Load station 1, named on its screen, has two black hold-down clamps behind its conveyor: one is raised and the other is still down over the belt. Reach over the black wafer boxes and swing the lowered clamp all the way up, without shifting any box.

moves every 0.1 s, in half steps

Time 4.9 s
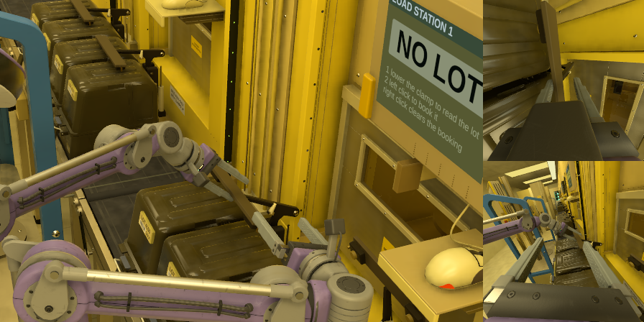C532 R526697517464507593589531532080e446680448 L512741608568566532560425527040e400696510

L563454528516492482500
L568464529517490480500
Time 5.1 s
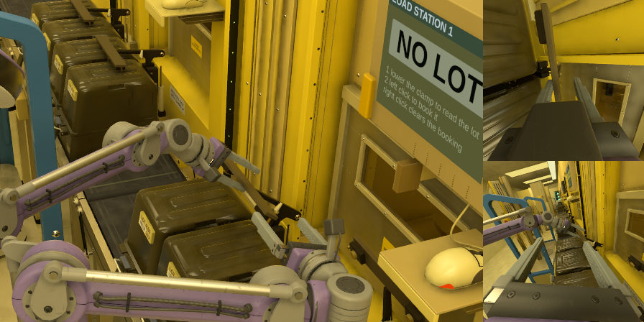C532 R526697517464507593589531532080e446680448 L517737610570561537556421525040e403699511

L569474530517488480500
L569484530516488482500
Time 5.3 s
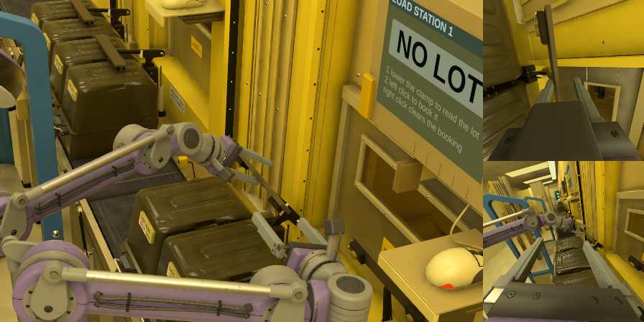C532 R526697517464507593589531532080e446680448 L526733614573552544548415521040e407702513

L569492530514490483500
L562500527509494487500
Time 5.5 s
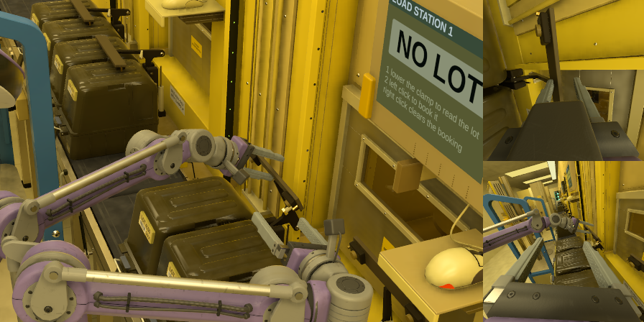C532 R526697517464507593589531532080e446680448 L533733617574546550543411519040e411706515

L549504521506496492500
L536506516
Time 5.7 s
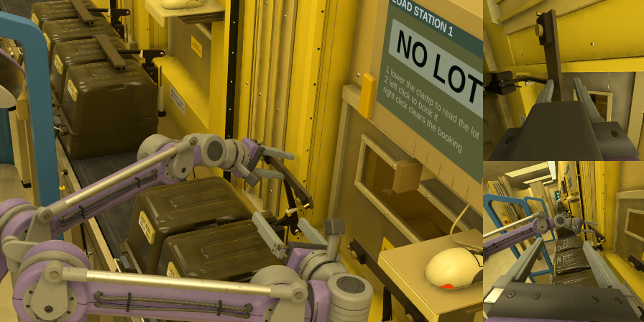C532 R526697517464507593589531532080e446680448 L538733620574543552540410517040e416711517

L529506511
L517504507
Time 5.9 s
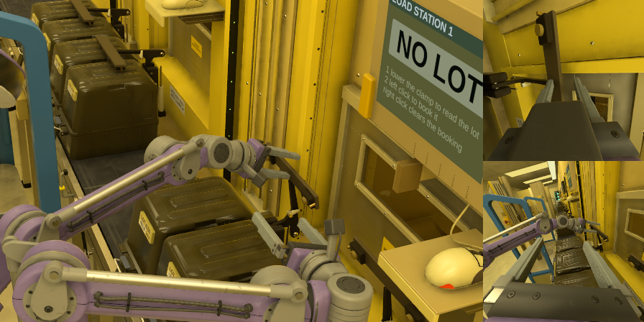C532 R526697517464507593589531532080e446680448 L540734621574542552539410517040e419716519

L508502503
hold
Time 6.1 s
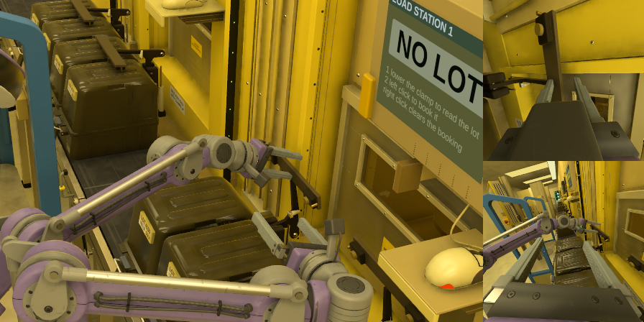C532 R526697517464507593589531532080e446680448 L542734621574542552539410517040e419717519

hold
L500500500
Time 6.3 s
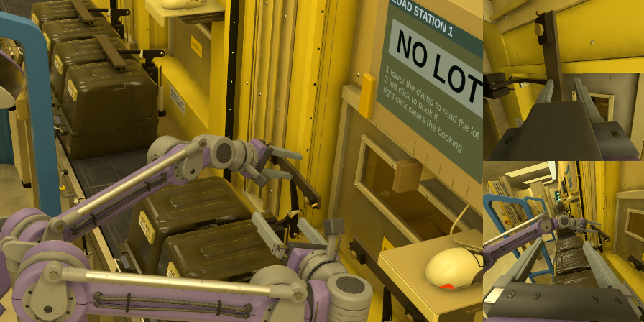C532 R526697517464507593589531532080e446680448 L542734621574542552539410517040e419717519

L490496493497502500500
L474488481494504505540
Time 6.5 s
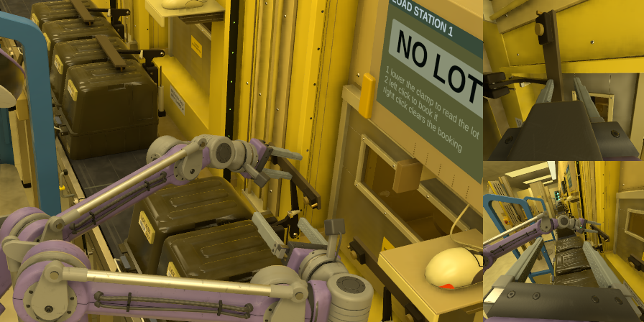C532 R526697517464507593589531532080e446680448 L542734621574542552539410517040e419716519

L452478468490506510500
L435472456488510513500
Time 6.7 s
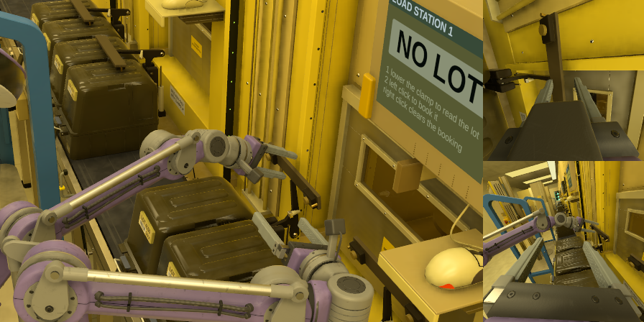C532 R526697517464507593589531532080e446680448 L538732619574546549542411519042e415710517

L424470448486512517500
L422470444484512518500
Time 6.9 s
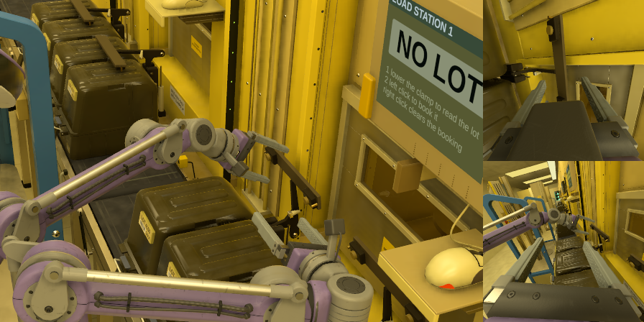C532 R526697517464507593589531532080e446680448 L529728612573553543549416522079e409703513

L426472445486512517500
L434476451485510514500
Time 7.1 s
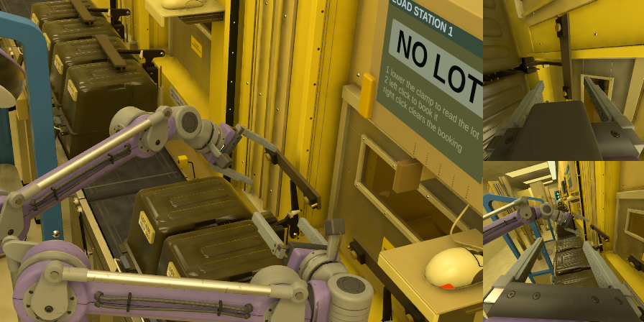C532 R526697517464507593589531532080e446680448 L521725606571560537555420524080e404698510

L448482463489508512500
L464488474491506509500
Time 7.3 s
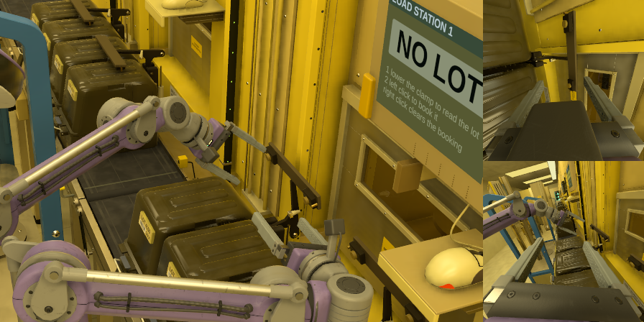C532 R526697517464507593589531532080e446680448 L515723602569565532559424526080e401695508

L483494486
hold
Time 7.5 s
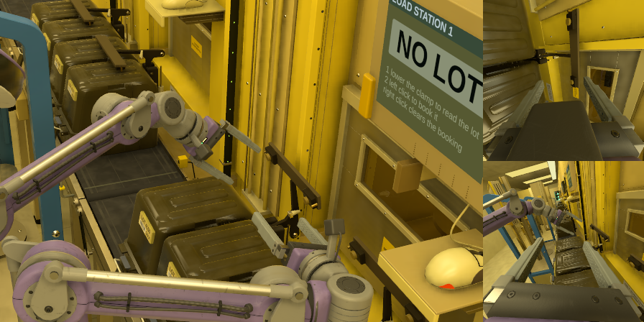C532 R526697517464507593589531532080e446680448 L512722600569566530561425527080e400694507

hold
hold
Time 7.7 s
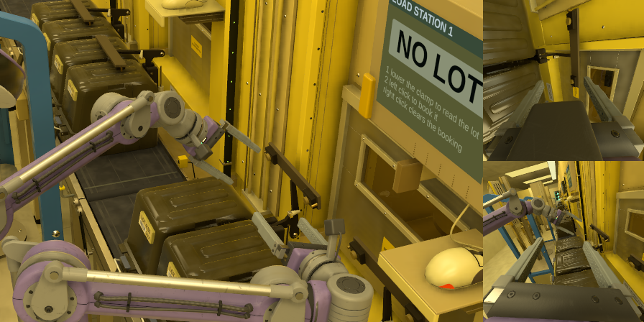C532 R526697517464507593589531532080e446680448 L512722600569566530561425527080e400694507

hold
hold
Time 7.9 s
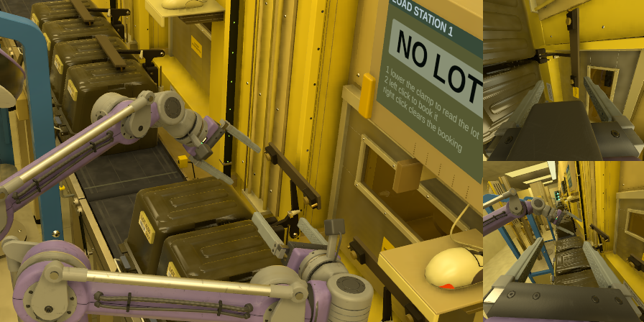C532 R526697517464507593589531532080e446680448 L512722600569566530561425527080e400694507

hold
hold
